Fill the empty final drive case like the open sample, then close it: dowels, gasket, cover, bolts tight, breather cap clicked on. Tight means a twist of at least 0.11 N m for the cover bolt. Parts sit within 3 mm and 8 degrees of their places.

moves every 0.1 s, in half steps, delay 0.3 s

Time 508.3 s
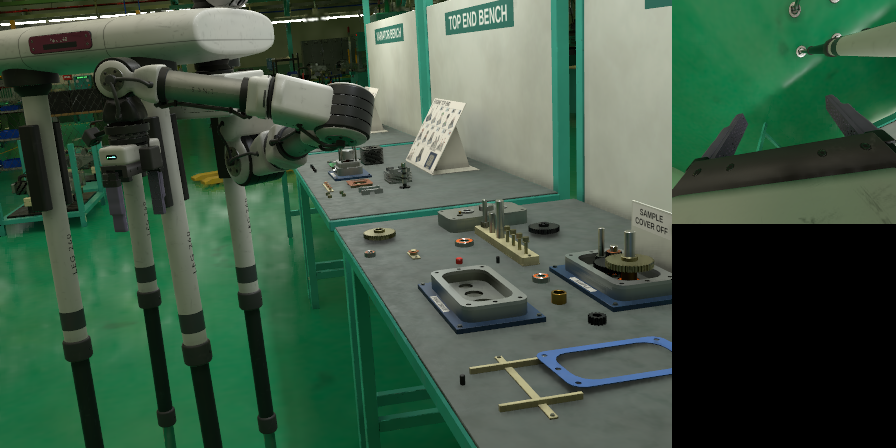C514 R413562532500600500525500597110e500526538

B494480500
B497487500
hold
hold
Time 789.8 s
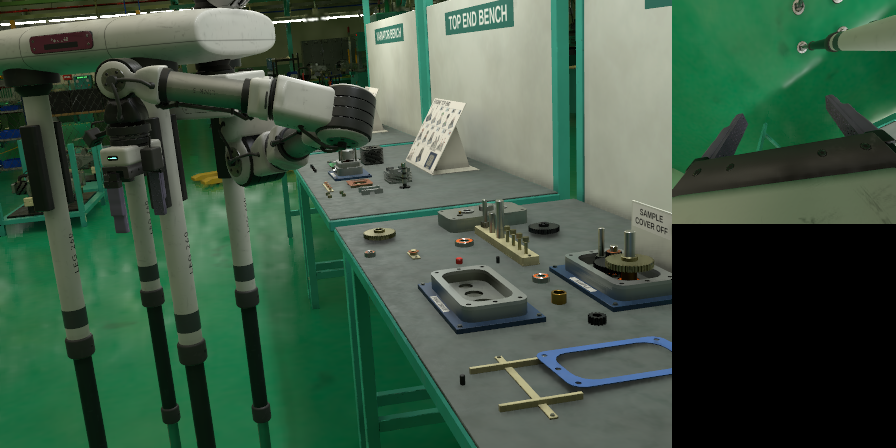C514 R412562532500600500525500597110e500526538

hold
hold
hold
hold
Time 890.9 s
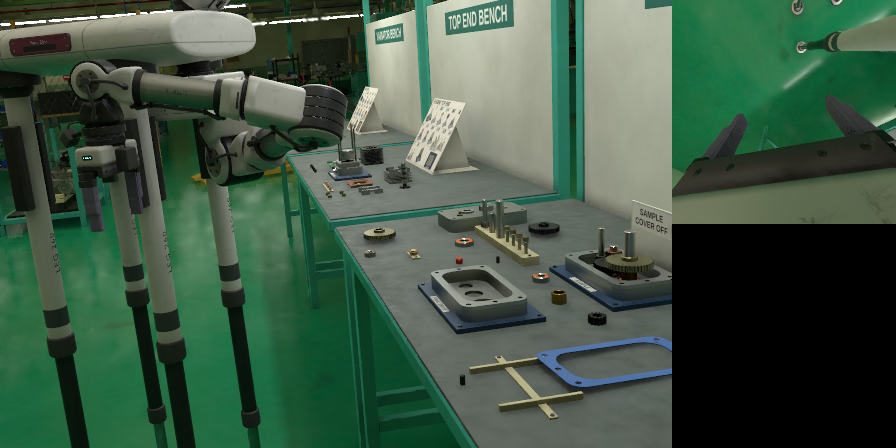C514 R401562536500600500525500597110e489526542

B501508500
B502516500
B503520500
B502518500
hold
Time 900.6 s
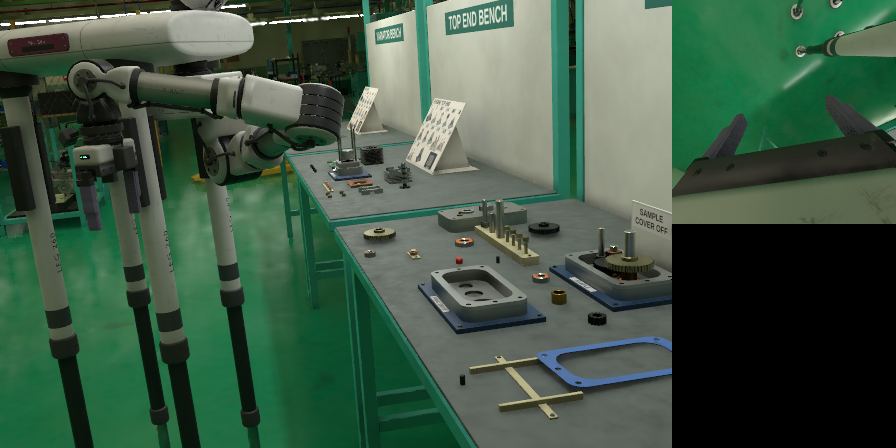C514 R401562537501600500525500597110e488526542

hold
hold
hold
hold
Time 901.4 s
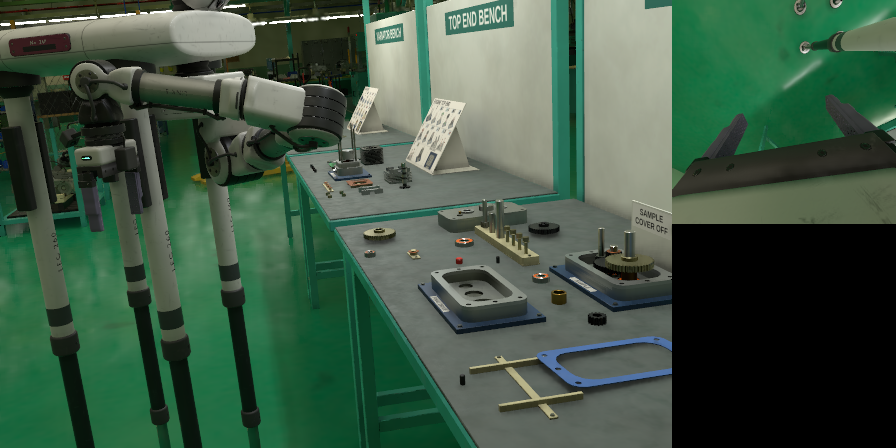C514 R401562536500600500525500597110e489526542

B503514500
hold
hold
hold
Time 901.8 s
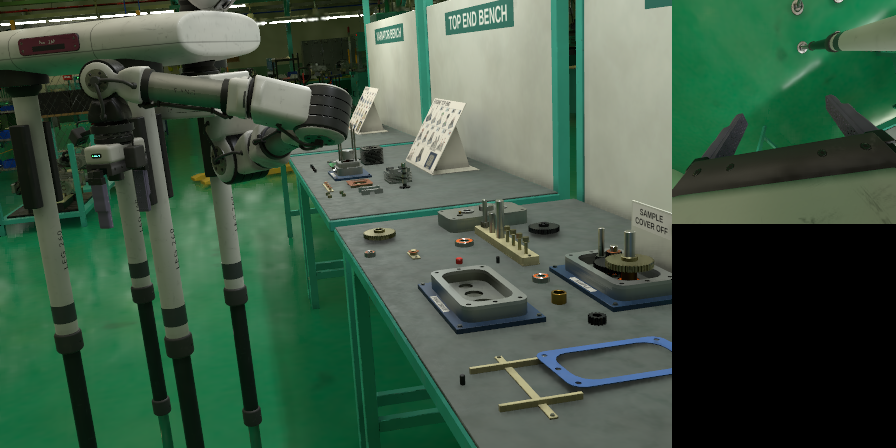C514 R405562543500600500525500597110e492526549

hold
hold
hold
hold
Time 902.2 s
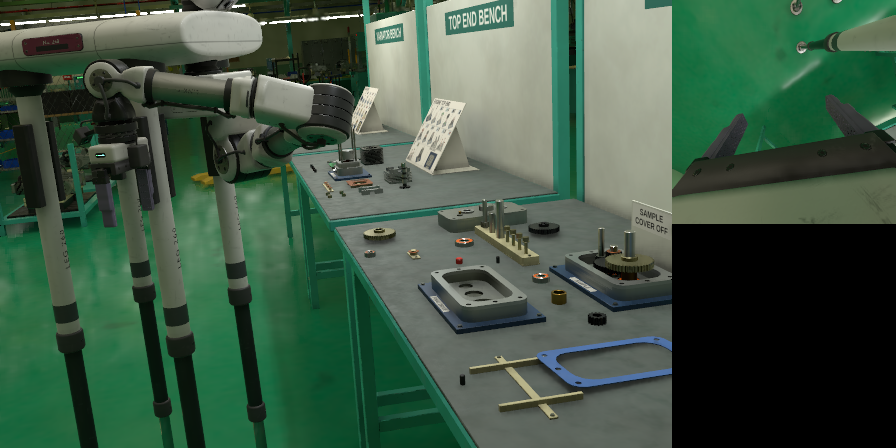C514 R405562543500600500525500597110e492526549

B503495500
B509486500
B514478500
B515475500
B513479500
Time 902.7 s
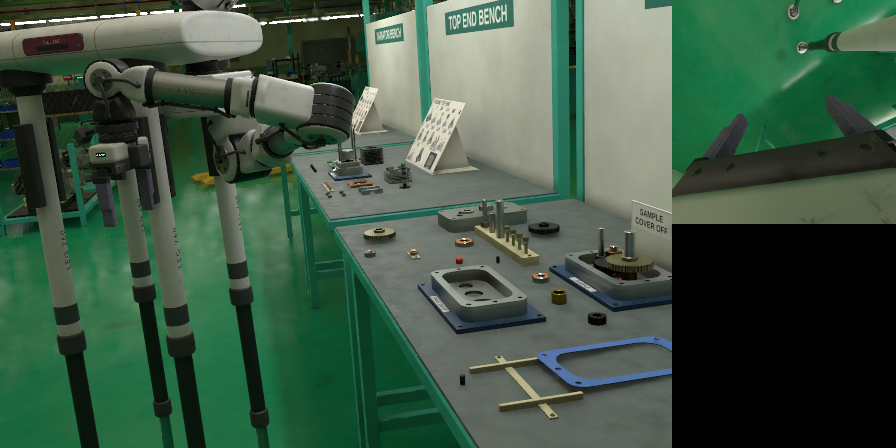C514 R405562542500600500525500597110e493526546

B507489500
hold
hold
hold
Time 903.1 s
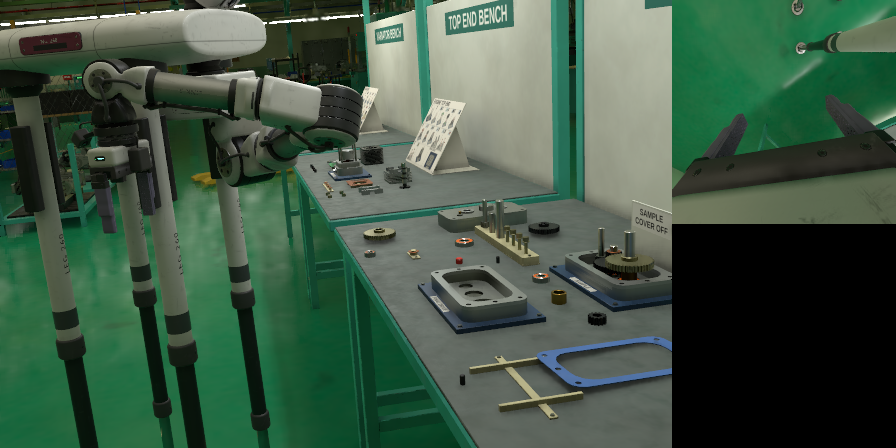C514 R408562531500600500525500597110e496526536

hold
hold
hold
hold
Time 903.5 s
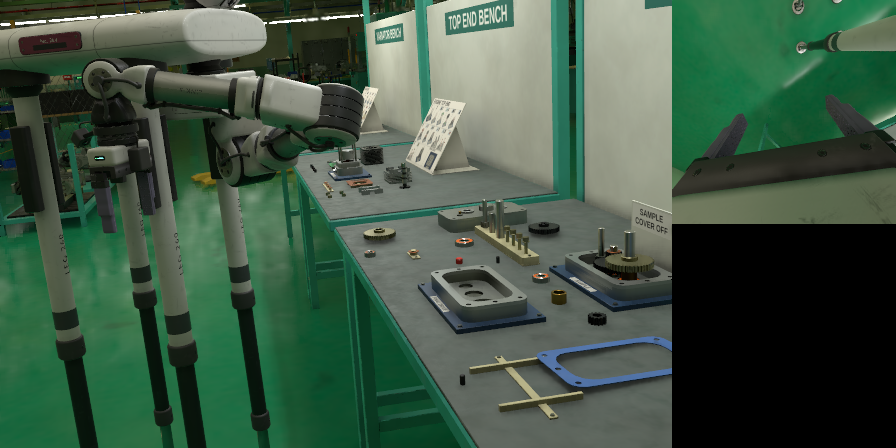C514 R408562531500600500525500597110e496526537

B505498500
B514493500
B520490500
B518491500
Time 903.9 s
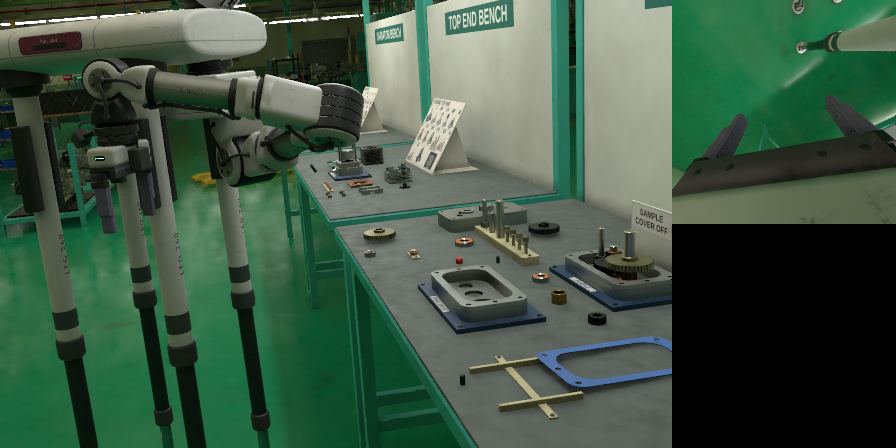C514 R408562531500600500525500597110e496526537

hold
hold
hold
hold
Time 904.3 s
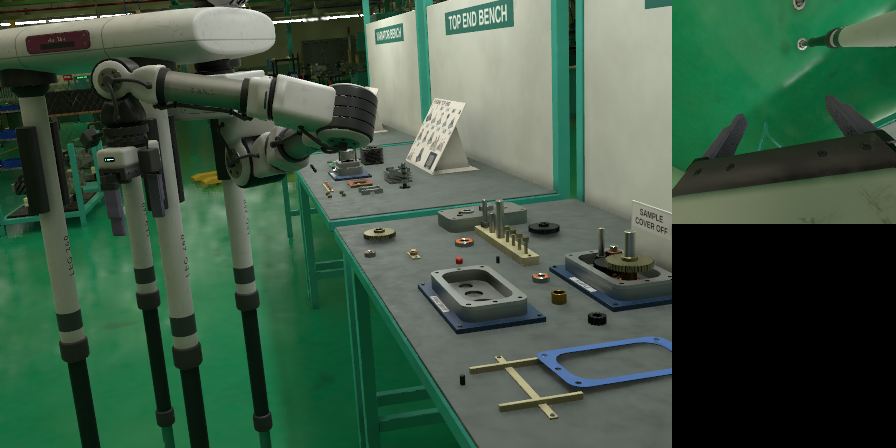C514 R415562526500600500525500597110e501526532

hold
hold
hold
B498501500
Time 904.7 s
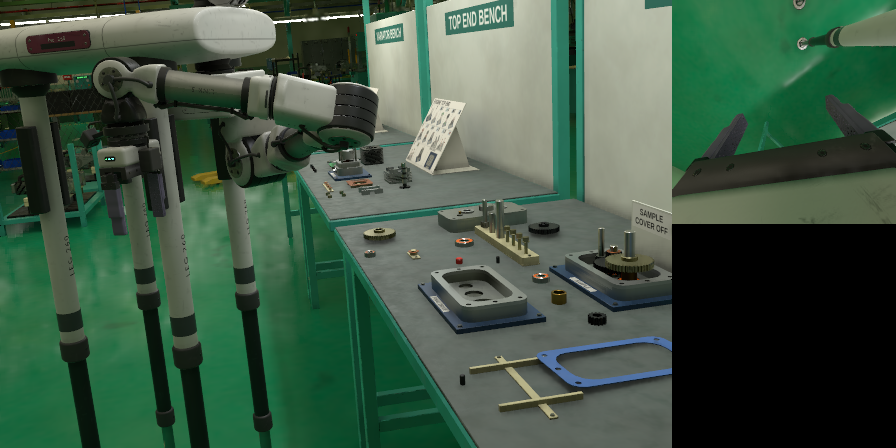C514 R414562526500600500525500597110e501526531

B489504500
B480507500
B478508500
B486505500
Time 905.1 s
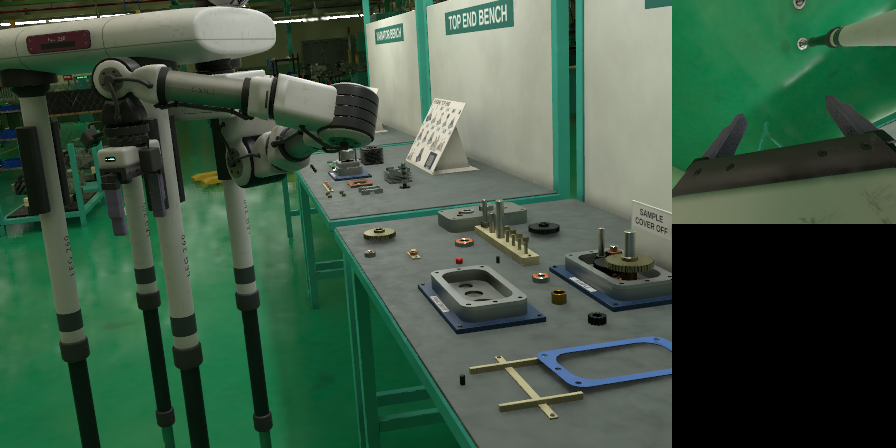C514 R414562526500600500525500597110e501526532

hold
hold
hold
hold
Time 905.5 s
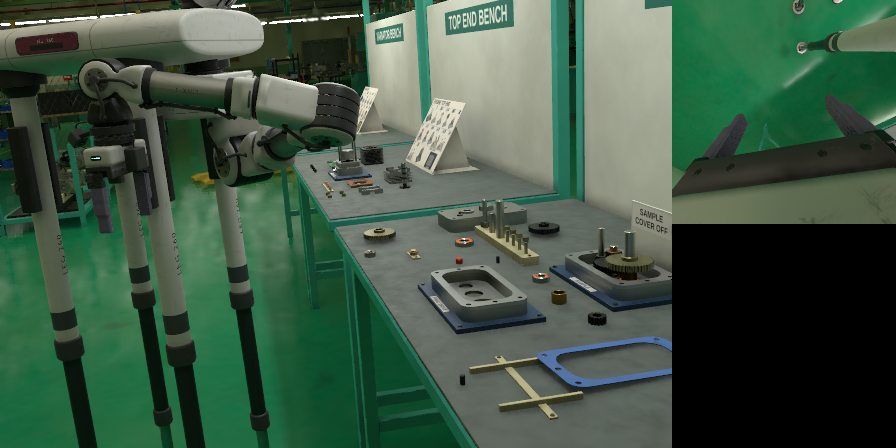C514 R407562531501600500525500597110e494526536

hold
hold
hold
B498504500
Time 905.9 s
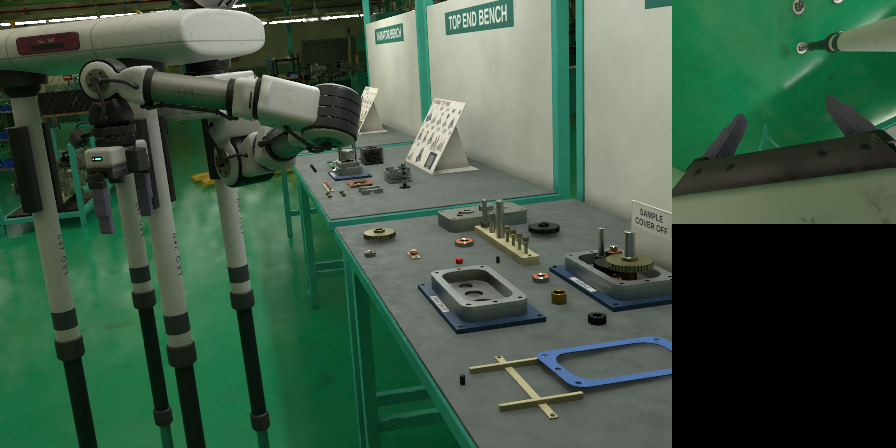C514 R407562531500600500525500597110e495526536

B493512500
B490518500
B490518500
B494511500
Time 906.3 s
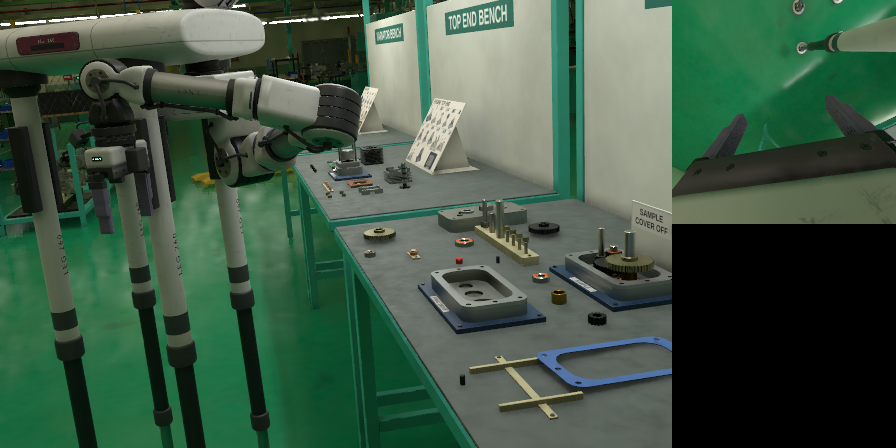C514 R407562532500600500525500597110e494526538

hold
hold
hold
hold
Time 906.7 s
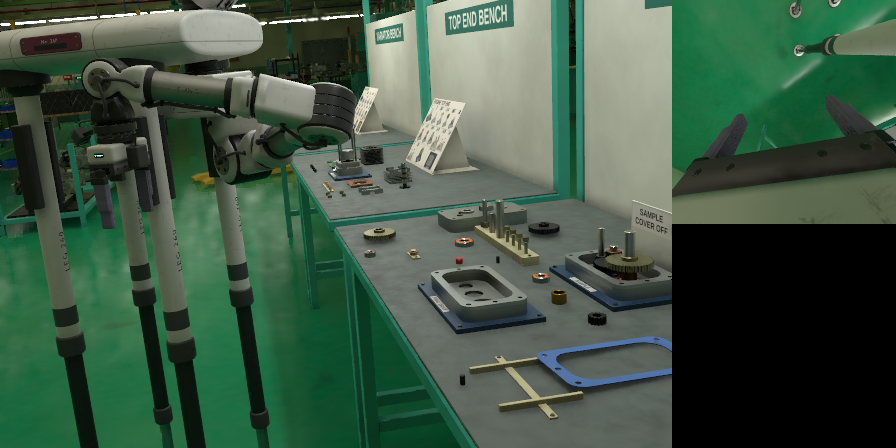C514 R405562539500600500525500597110e493526544

hold
hold
B502499500
B510496500
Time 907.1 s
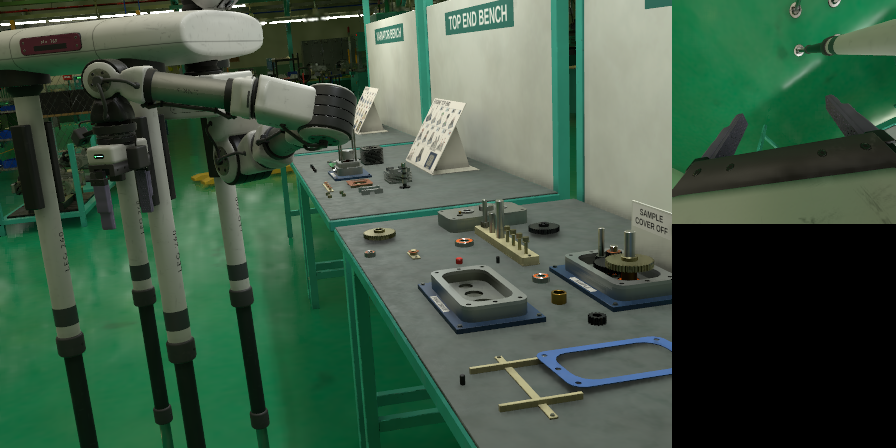C514 R406562538500600500525500597110e493526544

B520491500
B524489500
B516492500
hold
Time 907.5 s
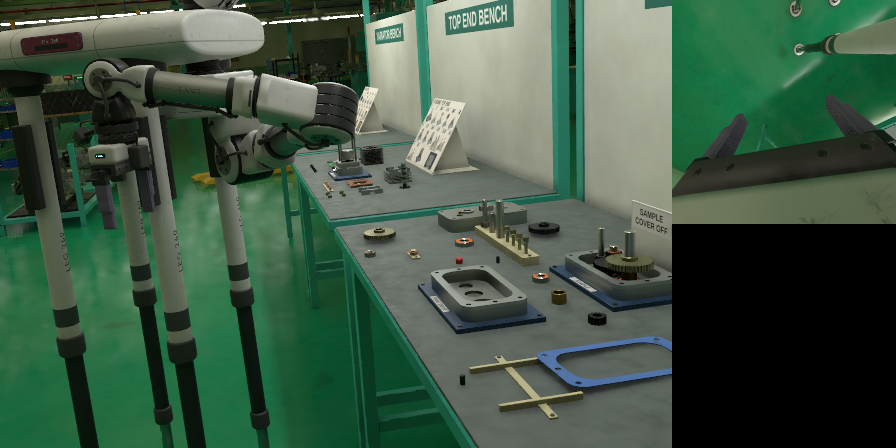C514 R409562536501600500525500597110e496526541

hold
hold
hold
hold
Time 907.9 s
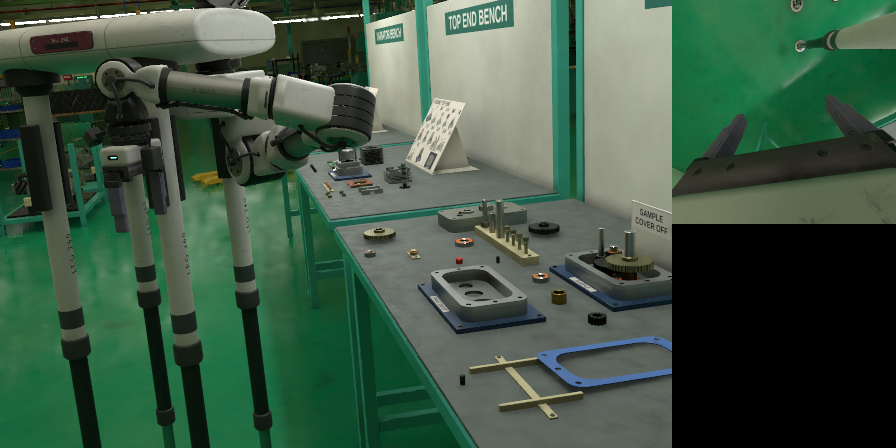C514 R413562532500600500525500597110e500526538

hold
hold
hold
B501499500
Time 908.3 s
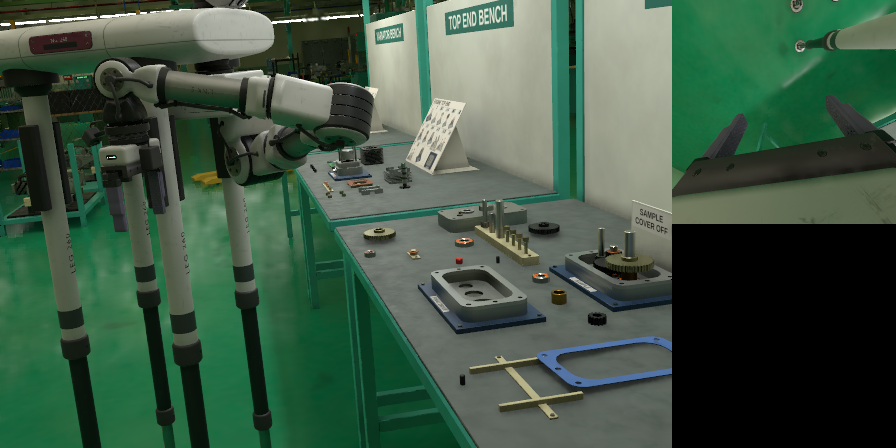C514 R412562533500600500525500597110e500526538

B503494500
B507486500
B510482500
B509485500
B504493500
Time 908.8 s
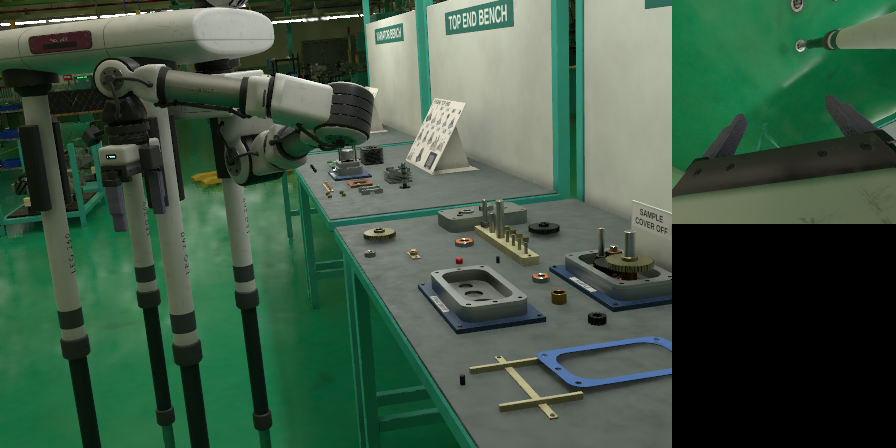C514 R413562531500600500525500597110e500526537

hold
hold
hold
hold
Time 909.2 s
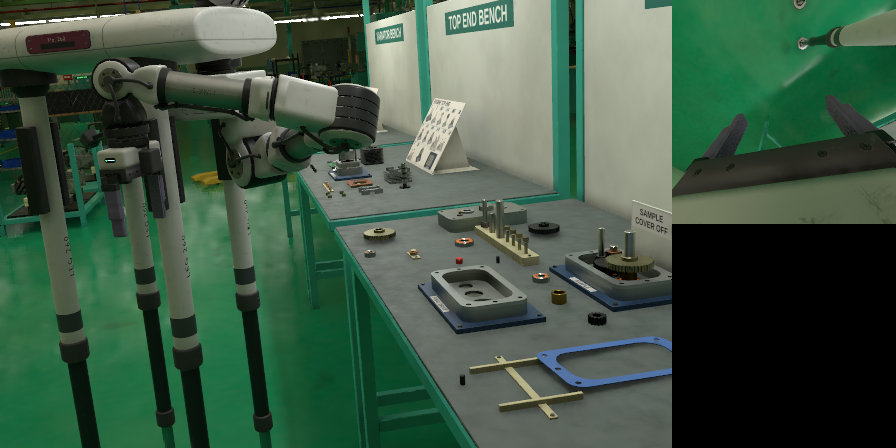C514 R414562525500600500525500597110e501526531

hold
hold
B496502500
B486506500
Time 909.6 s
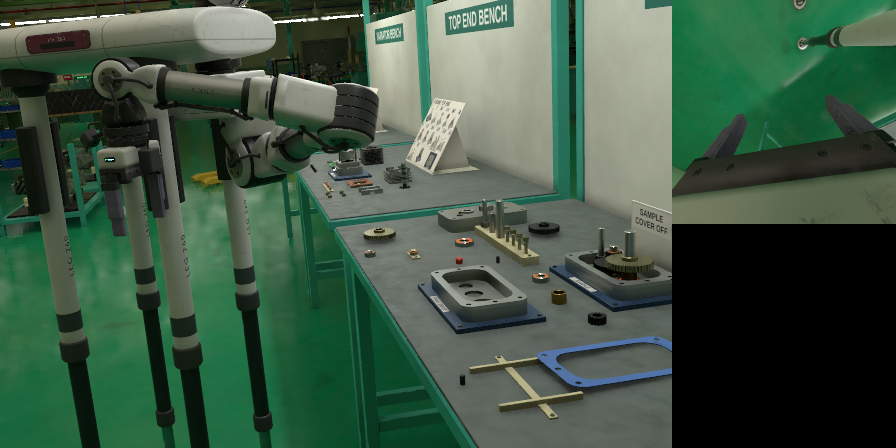C514 R414562525500600500525500597110e501526531

B478510500
B479509500
hold
hold
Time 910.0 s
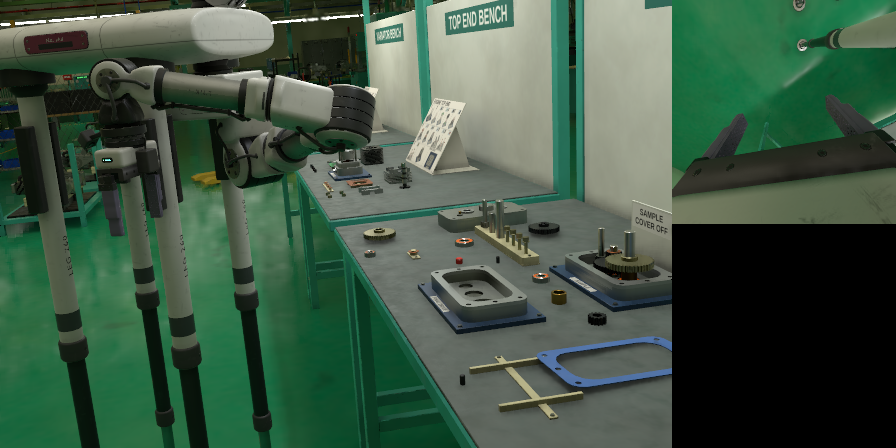C514 R410562529500600500525500597110e497526534

hold
hold
hold
hold
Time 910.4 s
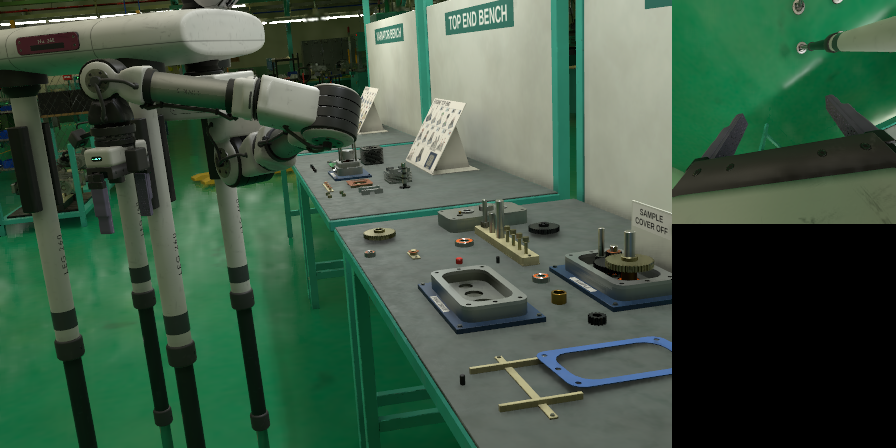C514 R408562530500600500525500597110e495526536

hold
hold
hold
B504498500
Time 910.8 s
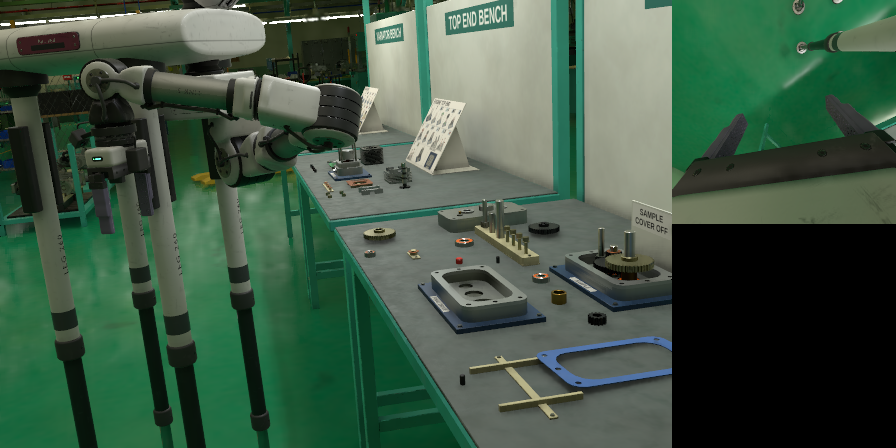C514 R408562531500600500525500597110e495526536

B513494500
B520491500
B519492500
hold
